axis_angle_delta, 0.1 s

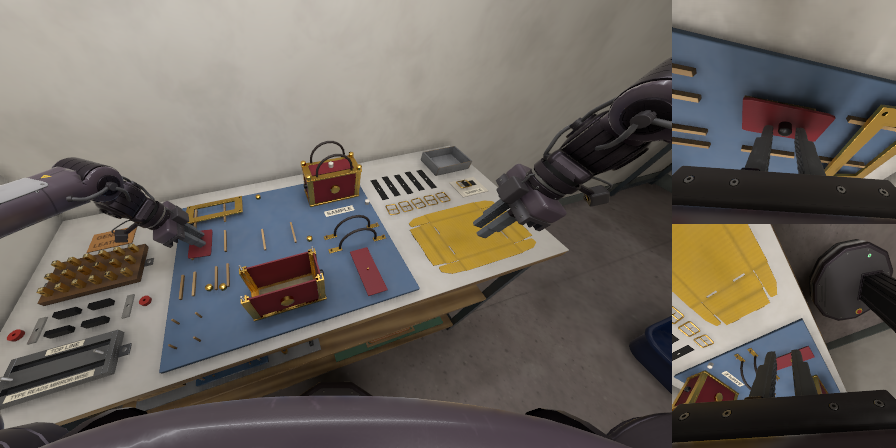R 435 -301 215, 3 34 -94, -100 9 0, 17. L 533 397 40, 18 -33 -93, 90 44 2, 25. Base. Head 0 50. Camera 132 0 588, 64 0 -77, 0 -100 0

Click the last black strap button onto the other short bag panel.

right position: 0.0 0.0 0.0
left position: 0.0 -0.1 0.3; rotation: 0.66 0.75 0.00 0.7
base: 0.0 0.0 0.0
